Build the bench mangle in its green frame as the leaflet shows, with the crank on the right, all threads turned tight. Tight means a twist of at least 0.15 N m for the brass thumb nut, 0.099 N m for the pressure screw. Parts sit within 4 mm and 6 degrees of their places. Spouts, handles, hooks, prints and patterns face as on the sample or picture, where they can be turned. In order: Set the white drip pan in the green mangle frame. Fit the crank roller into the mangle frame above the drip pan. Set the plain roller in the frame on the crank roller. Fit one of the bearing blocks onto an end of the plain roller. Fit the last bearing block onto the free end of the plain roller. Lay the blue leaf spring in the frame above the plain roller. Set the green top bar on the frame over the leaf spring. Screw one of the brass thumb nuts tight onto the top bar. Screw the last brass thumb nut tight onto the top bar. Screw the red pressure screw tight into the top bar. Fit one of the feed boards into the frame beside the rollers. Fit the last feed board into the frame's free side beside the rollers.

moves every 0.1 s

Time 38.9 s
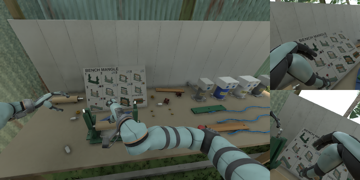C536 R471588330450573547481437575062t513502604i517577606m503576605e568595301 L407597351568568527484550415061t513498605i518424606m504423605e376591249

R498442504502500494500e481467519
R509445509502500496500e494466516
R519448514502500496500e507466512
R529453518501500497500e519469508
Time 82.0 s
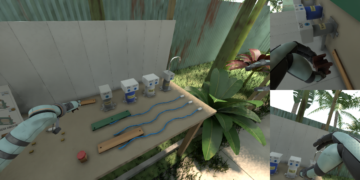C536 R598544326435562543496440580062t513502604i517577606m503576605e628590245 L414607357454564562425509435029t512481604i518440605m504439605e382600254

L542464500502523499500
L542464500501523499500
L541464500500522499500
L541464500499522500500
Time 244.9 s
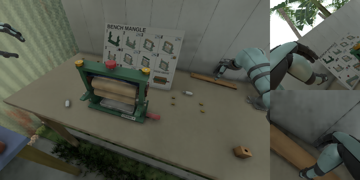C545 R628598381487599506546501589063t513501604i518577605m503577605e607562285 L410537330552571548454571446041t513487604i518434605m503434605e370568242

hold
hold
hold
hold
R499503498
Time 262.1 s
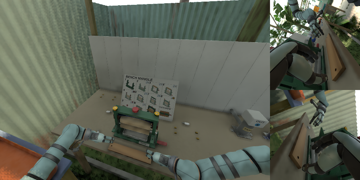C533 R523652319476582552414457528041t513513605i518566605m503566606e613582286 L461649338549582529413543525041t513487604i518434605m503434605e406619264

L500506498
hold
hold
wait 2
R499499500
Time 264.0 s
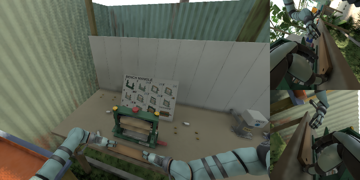C533 R518658321477582552414458528041t511512605i518566605m503566606e608588288 L465658338549582528414542528041t512488604i518434605m503434605e411621264

R495498500t502500500 L505499498
R497499501t503502500 L503499499500500499500
Rt504504500 Lt502496500
Rt504506500 L501500499t502495500
Rt504506500 Lt502494500
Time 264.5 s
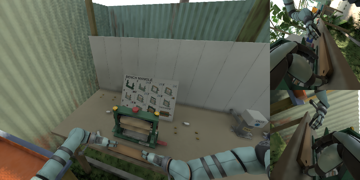C533 R517658321477582552414458528045t511509604i518566605m503566606e608588289 L466657338549582529414542528045t511491604i518434605m503434605e411621264

R499496500t505507500 L501496499t503493500
R498490500t505508500e500493504 L501490499
R497480498e501487506 L499481498t503492500
R495470495t502510499e503482506 L497471495t502491500
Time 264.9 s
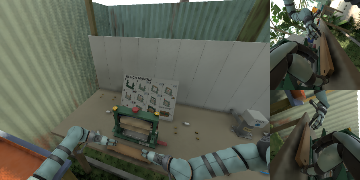C533 R517652320477582552414458528045t514509605i518566605m503566606e608585290 L465652337549582528413542527045t513491604i518434605m503434605e409620263

R490464494t502510499e500481508 L492464492t502490500
R482461492t502511499e494483512 L485462491t502489500
R478461498t501511499e489482516 L481462497
R479462509t501511499e487478518 L482462509500500499500t502488499
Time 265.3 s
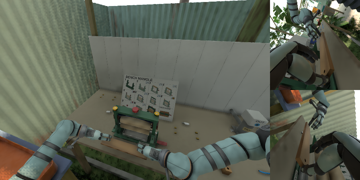C533 R511638319477582552414458528044t514510604i518566605m503566606e607577295 L459638335549582529413542528044t513491605i518434605m503434605e400616262

R487464520t501512499 L490464520t501487499
R499466527 L502467526
R513471527t501512499 L516471526t502487499
R526478523t501513499 L530477522
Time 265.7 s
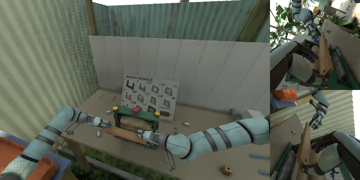C533 R513624330477582552414458528043t513510604i518566605m503566606e608564297 L460624347549582528414542527043t512489605i518434605m503434605e401608272

R530488517 L534488516t502487498
R526500511e515495485 L530500509
R517508506t503514499 L521507504t503486498
R506510502 L510511501
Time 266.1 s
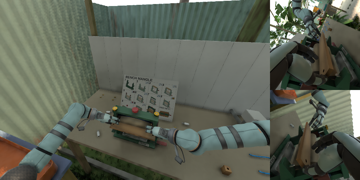C533 R522625335477582552414458528043t512511604i518566605m503566606e614561290 L470625351549582529413542528042t512489604i518434605m503434605e407607279

R499508500t503515498 L503509499t503486498
R497503500 L502503498
Rt504515498 Lt503486498
Lt503485498
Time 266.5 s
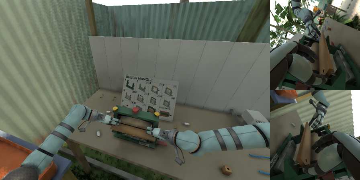C533 R523627335477582552414458528042t512511604i518566605m503566606e615563290 L470627351549582529413542527043t512489604i518434605m503434605e409608279

hold
hold
R497499500t503516498 L502500499
R497502500 L502502499t504484498
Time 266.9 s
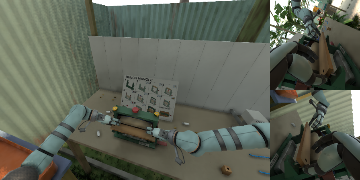C533 R523628335477582552414458528042t513511604i518566605m503566606e614563290 L470628351549582529413542527042t512489604i518434605m503434605e409608279

R497504499 L503503499
R497505499 L503505498
R497506500 L503507498t503483498
R497507499t504517498 L503507498
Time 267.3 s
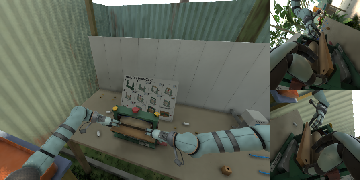C533 R523631335477582552414458528042t512511604i518566605m503566606e614566290 L470631352549582529413542527042t513489604i518434605m503434605e410609278

R497506499 L503506498
R497503500 L503503498t503483498
hold
L503499498t504482498
Rt504517497
L503499498
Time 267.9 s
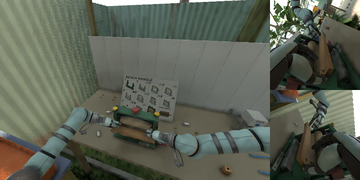C533 R523633335477582552414458528042t513512605i518566605m503566606e614568290 L470633352549582529413542527042t513489605i518434605m503434605e411610278

R500498499t504518497 L500499499t504482497
R505498497 L495499501
R510495495t503511499i500506501m500505500 L490495502t503489498i500494500m500495500
R513488493500500501500t503500501i500511501m500510500 L486488502t502501500i500488500m500489500
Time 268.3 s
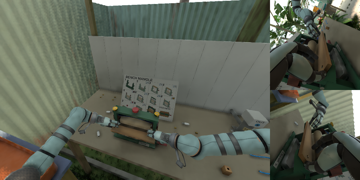C533 R525632334477582552414458528032t514522603i518567605m503567606e616567287 L468632352549582529414542527032t515478603i518433605m503433605e410609278

R513487489497501504500t501492502i500510500 L479481498t501513502i500486500m500486500
R510492484493502508500t498483501 L472476490t498521502
R507500479489504511500t497484500e512507481 L467475485t497520501
R506506476487506514500e513515477 L465475483
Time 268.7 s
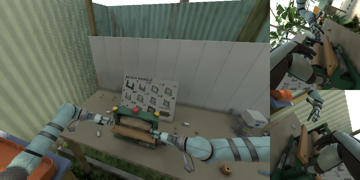C533 R530630327469584544420452536054t514509605i518576605m503576606e622566279 L456623349549582529413542527062t514495605i518420605m503420605e401606276

R509509479486508516500t498493500e513521472 L467476484
R513509486486510517500t499497500e512524468 L471479486t499503499
R516508495487513517500e509522471 L478483489
R518507502487515516500 L486488492
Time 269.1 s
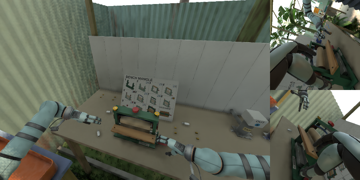C533 R535634321454583533440444558061t513503605i518577605m503576606e627575266 L444614344549582529414542527070t513502605i518420605m503419605e391601270

R519506508487516515500 L491493495
R519505513487517513500
R519504515487518511500
R518504516486519510500
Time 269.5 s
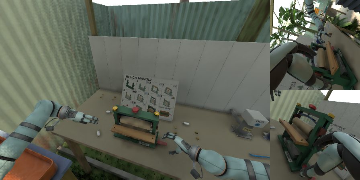C533 R543636326445579529470449581061t513503605i518577605m503576606e629579260 L441613343549582529414542527070t513502604i518420605m503419605e390600269

R516504517485519509500
R515504518485519507500 L500498499
R512505518485519506500e496492517
R509508517484518505500
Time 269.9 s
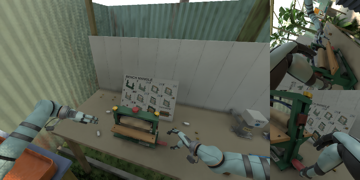C533 R550639335444578527501468595061t513503605i518577605m503576606e628577264 L441612343549582529414542527070t513502604i518420605m503419605e390600269

R505510516483517504500
R501511514483516503500
R496514511486513502500
R493516508489510502500
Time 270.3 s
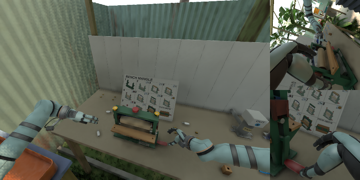C533 R550645341445581520525492597061t513503605i518577605m503576606e624577273 L441612342549582529414542527070t513502604i518420605m503419605e390600269

R490517505492506501500
R487517504497503500500
R488516503499501500500
R490513502e490512507
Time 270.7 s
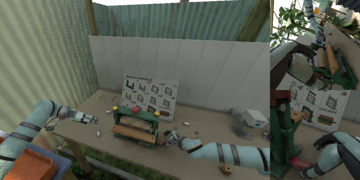C533 R546652343445581518530500595061t513503605i518577605m503576606e618584278 L441612342549582529414542527070t513502604i518420605m503419605e390600269

R494508501t500504500i500494500m500495500e493507505
Rt500509500i500489500m500489500e497503502
Rt500510500i500488500m500488500
Rt500498500i500488500m500488500
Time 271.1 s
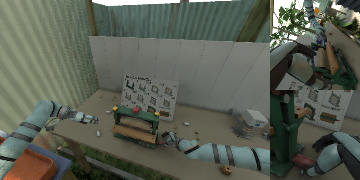C533 R544656344445582517530500595050t513507605i518569605m503569606e617586279 L441613342549582529414542527070t513502604i518420605m503419605e390600269

Ri500488500m500487500
Rt500497500m500491500
Rt500506499i500500499m500501499
Rt500500499i500498500m500497500
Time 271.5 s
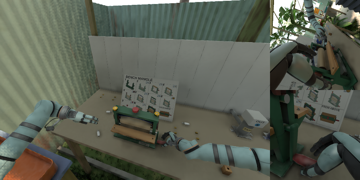C533 R544656344445582517530500595038t513506605i518557605m503556606e617586279 L441613342549582529414542527070t513502604i518420605m503419605e390600269

Rt500504500i500496500m500497500
Rt500499500i500496500
Rt500505500i500499500m500499499
Rt501511499i500497499m500497499
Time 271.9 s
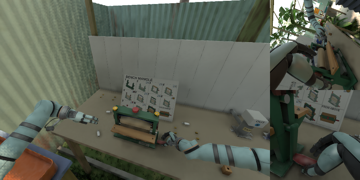C533 R544656344445582517530500595033t513508605i518554605m503554606e617586279 L441613342549582529414542527070t513502604i518420605m503419605e390600269

Rt501518498i500493498m500496498
Rt501518497i500491497m500495498
hold
Rt501511498i499492498m501494499
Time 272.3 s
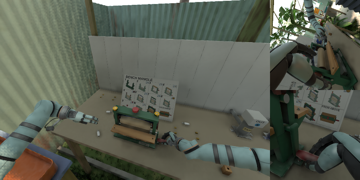C533 R544656344445582517530500595016t513522603i518550604m503551604e617586279 L441613342549582529414542527070t513502604i518420605m503419605e390600269

Ri499492498
Rt501511498i499491498m500494499
R499499499t501513497i500491498m500493499
Rt501514496i500490497m500493498
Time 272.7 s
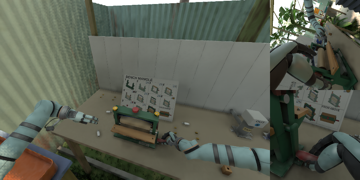C533 R544656344445582517530500595015t513521604i517548604m503549605e617586279 L441613342549582529414542527070t513502604i518420605m503419605e390600269

hold
Rt500511498i499493498m500495498
Rt500507499i499496499m500497499
Rt500502500i500499500m500499500
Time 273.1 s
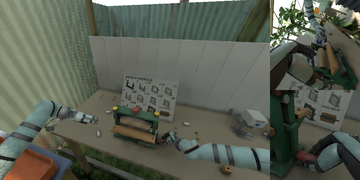C533 R544655344445582517530500595015t513520604i517547605m503548605e617586279 L441613343549582529414542527070t513502604i518420605m503419605e390600269

Rt500500499i501501500m500501500
Rt500500499i501501500m500502500
Rt500499500i500502500m500502500
Rt500498500i500503500m500503500
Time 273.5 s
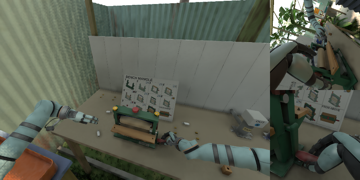C533 R544656344445582517530500595018t513519604i518549605m503550605e617586279 L441613343549582529414542527070t513502604i518420605m503419605e390600269

Rt500495500i500508500m500507500
Rt500493500i500513500m500513500
Rt500495500i500512500
Rt499499501
